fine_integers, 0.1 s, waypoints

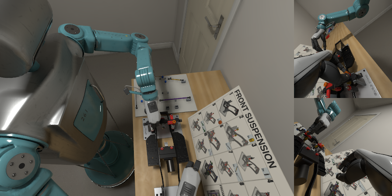R 529 -206 146, 35 44 -82, 29 78 55, 12, tips 15 33 124, 21 60 125, 4 60 125. L 387 -15 113, 0 1 -100, -35 94 0, 0, tips 18 -36 124, 16 -58 124, 7 -45 62. Base. Camera 405 -289 732, -6 55 -83, 100 3 -6
52883,-20623,14551,5658,27099,7669,1208,1480,3282,12427,2145,5968,12514,412,6013,12500,38699,-1458,11288,-5537,30914,80,46,1845,-3594,12364,1598,-5785,12445,681,-4495,6250,0,0,0

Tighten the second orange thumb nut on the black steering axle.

52941,-20579,14513,5585,27161,7701,1189,1497,3286,12377,2111,5974,12506,413,6033,12509,38601,-1497,11341,-5553,30921,87,99,1844,-6692,10864,2198,-2868,10840,676,-4492,6327,17,-27,5
